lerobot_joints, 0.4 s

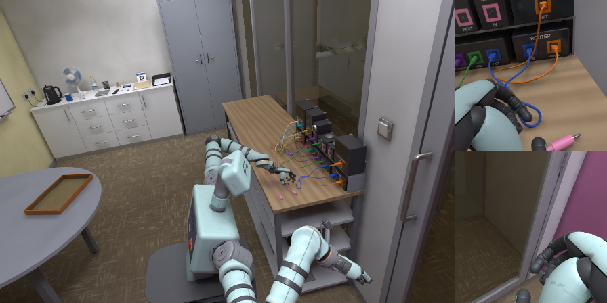R joints 150 122 -95 131 -140 111 -109, 471 -402 243, 46 24 -85, 47 -88 1, 12, tips 14 22 91, 14 57 92, 6 36 62. L joints 131 112 -126 127 -127 30 -96, 535 317 48, 19 -55 -81, -94 -34 0, 12, tips 14 -22 90, 14 -57 92, 5 -36 62. Torso joints 98. Base. Camera 106 -897 1013, 8 87 -49, 98 -17 -13
{"right_j1.pos": 149.8, "right_j2.pos": 121.7, "right_j3.pos": -95.4, "right_j4.pos": 131.2, "right_j5.pos": -139.8, "right_j6.pos": 111.4, "right_j7.pos": -109.2, "right_grip.pos": 15, "right_thumb_x.pos": 14.0, "right_thumb_y.pos": 21.7, "right_thumb_z.pos": 90.5, "right_index_x.pos": 14.4, "right_index_y.pos": 57.3, "right_index_z.pos": 91.5, "right_middle_x.pos": 5.6, "right_middle_y.pos": 36.2, "right_middle_z.pos": 62.0, "left_j1.pos": 131.3, "left_j2.pos": 112.4, "left_j3.pos": -126.1, "left_j4.pos": 127.2, "left_j5.pos": -126.6, "left_j6.pos": 30.3, "left_j7.pos": -96.2, "left_grip.pos": 15, "left_thumb_x.pos": 14.0, "left_thumb_y.pos": -21.8, "left_thumb_z.pos": 90.4, "left_index_x.pos": 14.2, "left_index_y.pos": -57.3, "left_index_z.pos": 91.7, "left_middle_x.pos": 5.2, "left_middle_y.pos": -36.3, "left_middle_z.pos": 62.0, "t1.pos": 98.0, "forward.pos": 0.0, "left.pos": 0.0, "turn_left.pos": 0.0}

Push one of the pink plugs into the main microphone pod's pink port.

{"right_j1.pos": 149.7, "right_j2.pos": 121.7, "right_j3.pos": -95.4, "right_j4.pos": 131.2, "right_j5.pos": -139.9, "right_j6.pos": 111.4, "right_j7.pos": -109.2, "right_grip.pos": 16, "right_thumb_x.pos": 14.0, "right_thumb_y.pos": 21.8, "right_thumb_z.pos": 90.5, "right_index_x.pos": 14.4, "right_index_y.pos": 57.2, "right_index_z.pos": 91.5, "right_middle_x.pos": 5.6, "right_middle_y.pos": 36.5, "right_middle_z.pos": 61.5, "left_j1.pos": 130.9, "left_j2.pos": 111.5, "left_j3.pos": -126.4, "left_j4.pos": 127.2, "left_j5.pos": -128.7, "left_j6.pos": 29.7, "left_j7.pos": -93.6, "left_grip.pos": 15, "left_thumb_x.pos": 14.0, "left_thumb_y.pos": -21.6, "left_thumb_z.pos": 90.5, "left_index_x.pos": 14.2, "left_index_y.pos": -57.4, "left_index_z.pos": 91.8, "left_middle_x.pos": 5.2, "left_middle_y.pos": -36.4, "left_middle_z.pos": 62.1, "t1.pos": 97.9, "forward.pos": 0.0, "left.pos": 0.0, "turn_left.pos": 0.0}
